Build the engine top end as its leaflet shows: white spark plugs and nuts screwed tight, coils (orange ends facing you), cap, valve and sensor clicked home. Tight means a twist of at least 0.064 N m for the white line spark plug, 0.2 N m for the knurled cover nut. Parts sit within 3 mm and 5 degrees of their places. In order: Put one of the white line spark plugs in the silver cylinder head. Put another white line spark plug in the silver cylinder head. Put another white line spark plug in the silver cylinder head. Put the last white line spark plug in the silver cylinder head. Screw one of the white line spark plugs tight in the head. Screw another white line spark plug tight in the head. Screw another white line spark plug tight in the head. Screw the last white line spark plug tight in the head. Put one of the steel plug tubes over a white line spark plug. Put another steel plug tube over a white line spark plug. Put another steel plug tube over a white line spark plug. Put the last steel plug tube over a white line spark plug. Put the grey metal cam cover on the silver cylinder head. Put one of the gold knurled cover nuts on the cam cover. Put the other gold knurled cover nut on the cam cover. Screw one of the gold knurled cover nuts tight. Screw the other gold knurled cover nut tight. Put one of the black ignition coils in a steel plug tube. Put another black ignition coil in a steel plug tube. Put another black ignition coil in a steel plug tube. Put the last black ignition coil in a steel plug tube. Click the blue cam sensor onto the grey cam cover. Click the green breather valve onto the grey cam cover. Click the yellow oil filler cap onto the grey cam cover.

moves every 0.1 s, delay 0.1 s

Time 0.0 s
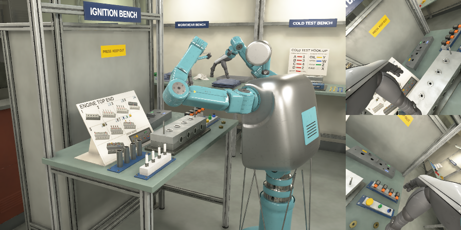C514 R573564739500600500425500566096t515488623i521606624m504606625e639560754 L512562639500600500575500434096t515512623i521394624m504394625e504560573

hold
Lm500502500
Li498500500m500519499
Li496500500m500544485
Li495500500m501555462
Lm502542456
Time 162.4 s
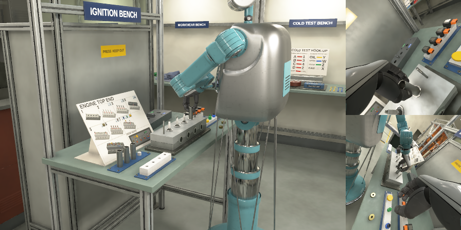C514 R583577749500600500415500447022t515528624i524565626m507566625e663544734 L527607696498600497578500438018t515471625i524438626m506438626e512558617

Lt500501500i500499500m500499500
Lt500501500i500498500m500498500
Lt500502499i500498499m500498499
Lt500502500i500497500m500497500
Lt500508500i500492500m500490500
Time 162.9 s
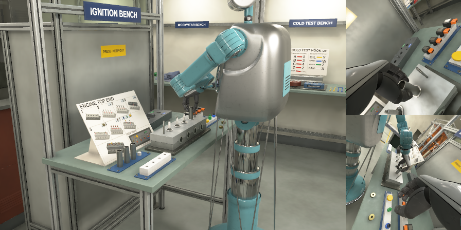C514 R583577749500600500415500447022t515528624i524565626m507566625e663544734 L527607696498600497578500438023t515473624i524436626m506436625e512558617

Lt500508500i500490500m500489500
Li499492500
Lm500497500
hold
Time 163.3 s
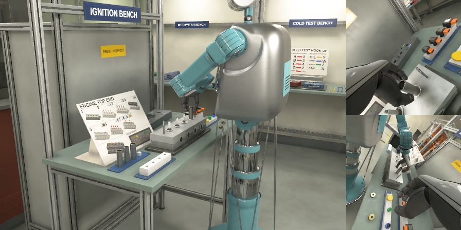C514 R583577749500600500415500447022t515528624i524565626m507566625e663544734 L527607696498600497578500438041t515481624i524426626m506425625e512558617

hold
L500494500
L500483500
L499475499
L498472497e491489503
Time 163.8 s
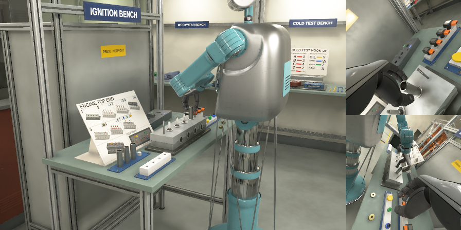C514 R583577749500600500415500447022t515528624i524565626m507566625e663544734 L527604696498600497578500438041t515481624i524425626m506425626e511557617

L491479487500498500500e487492493
L480491472500495500500e483499477
L472500461500493500500e481503464
L470503457500492500500e481502459
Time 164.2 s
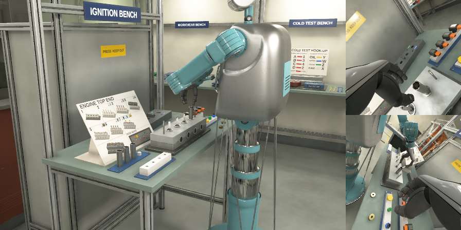C514 R583577749500600500415500447022t515528624i524565626m507566625e663544734 L523595690498600497580500440041t515481624i524425626m506425626e506555613

L469502456500492500500
L469502456500493500500
L469502456500493500500
L469502456500492500500e489494454
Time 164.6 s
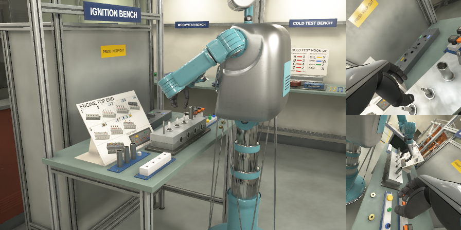C514 R583577749500600500415500447022t515528624i524565626m507566625e663544734 L509596672498600498586500449041t515481624i524425626m506425626e498555594

L469502456500492500500e491490454
L469502457500493499500e495489453
L469502456500493499500e499488453
L469503456500492500500e501486454
